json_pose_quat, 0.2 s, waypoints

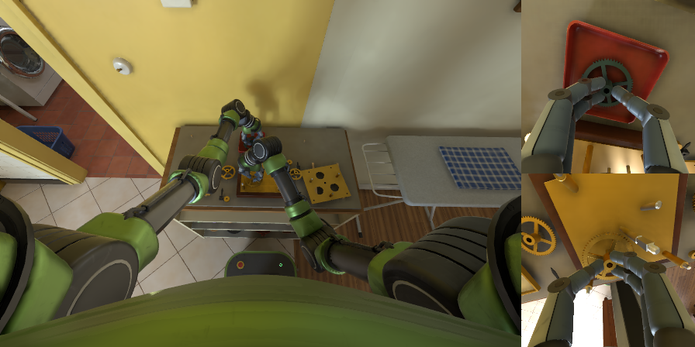R 471 34 102, -1 -7 -100, -17 -98 7, 7, tips 0 -13 145, 12 11 146, -12 11 146. L 698 44 45, 4 3 -100, 14 -99 -2, 9, tips 0 14 144, 12 -12 146, -12 -12 146. Base. Head 0 63. Camera 99 0 863, 45 0 -89, 0 -100 0
{"right": {"position": [0.471, 0.034, 0.102], "rotation": [0.034, 0.996, -0.086, -0.001], "gripper": 0.007, "thumb": [0.000, -0.013, 0.145], "index": [0.012, 0.011, 0.146], "middle": [-0.012, 0.011, 0.146]}, "left": {"position": [0.698, 0.044, 0.045], "rotation": [0.011, -0.997, -0.068, -0.023], "gripper": 0.009, "thumb": [0.000, 0.014, 0.144], "index": [0.012, -0.012, 0.146], "middle": [-0.012, -0.012, 0.146]}, "base": [0.000, 0.000, 0.000], "head": [0.001, 1.099]}

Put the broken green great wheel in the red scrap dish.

{"right": {"position": [0.470, 0.034, 0.076], "rotation": [0.034, 0.996, -0.086, 0.000], "gripper": 0.000, "thumb": [0.000, -0.007, 0.142], "index": [0.012, 0.005, 0.144], "middle": [-0.012, 0.006, 0.144]}, "left": {"rotation": [0.011, -0.997, -0.068, -0.024], "gripper": 0.013, "thumb": [0.000, 0.017, 0.144], "index": [0.012, -0.015, 0.146], "middle": [-0.012, -0.014, 0.146]}}
